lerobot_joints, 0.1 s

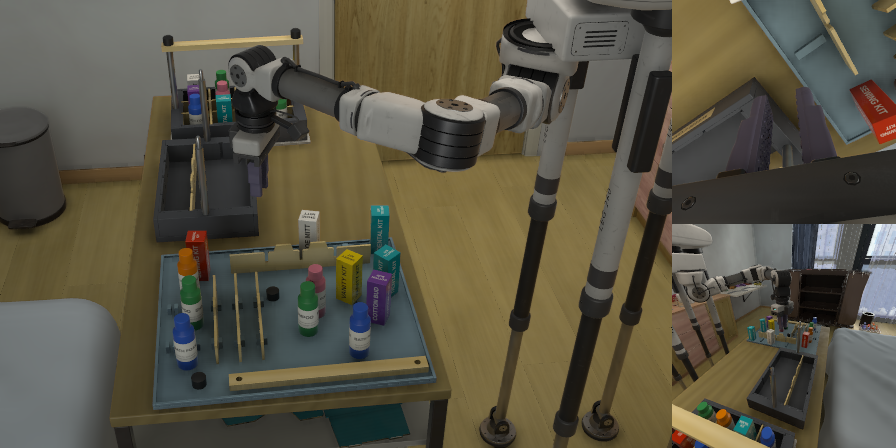R joints -57 102 88 104 -102 -89 -26, 732 32 150, 1 0 -100, 37 93 1, 20. Torso joints 635. Base. Camera 747 1297 959, -10 -81 -58, -99 12 0
{"j1.pos": -56.7, "j2.pos": 101.9, "j3.pos": 87.8, "j4.pos": 104.3, "j5.pos": -101.5, "j6.pos": -89.0, "j7.pos": -26.1, "grip.pos": 18, "t1.pos": 635.2, "forward.pos": 0.0, "left.pos": 0.0, "turn_left.pos": 0.0}

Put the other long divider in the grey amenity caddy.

{"j1.pos": -60.8, "j2.pos": 101.7, "j3.pos": 88.4, "j4.pos": 106.7, "j5.pos": -101.5, "j6.pos": -88.5, "j7.pos": -33.2, "grip.pos": 18, "t1.pos": 635.1, "forward.pos": -0.2, "left.pos": 0.1, "turn_left.pos": 0.0}
